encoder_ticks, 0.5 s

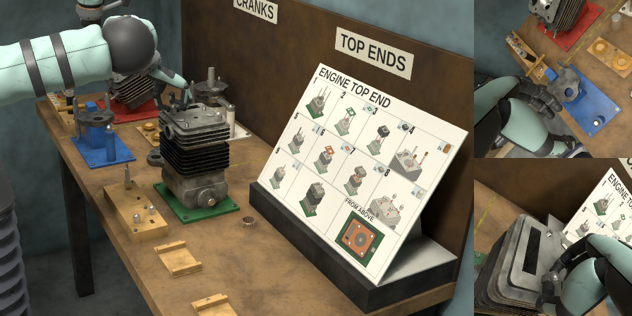R joints 104 36 -86 96 99 -109 143, 541 -34 994, -1 -1 -100, 90 -43 0, 4, tips 14 27 90, 15 50 92, 5 37 54. L joints 119 73 -104 112 -107 104 -67, 455 233 1046, -1 -42 -91, 0 -91 42, 32, tips 13 -16 105, 20 -61 105, 5 -62 105. Torso joints 239. Base. Camera 97 -1165 1477, 42 79 -44, 89 -46 2
3229,2457,1066,3135,3179,812,3678,4,14,27,90,15,50,92,5,37,54,3404,2883,869,3318,834,3233,1286,32,13,-16,105,20,-61,105,5,-62,105,239,0,0,2048

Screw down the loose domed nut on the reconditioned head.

3035,2595,1266,3186,3048,1236,2701,11,15,22,90,15,55,91,5,37,54,3404,2883,869,3319,834,3233,1286,33,12,-16,105,20,-61,106,5,-62,105,239,0,0,2049
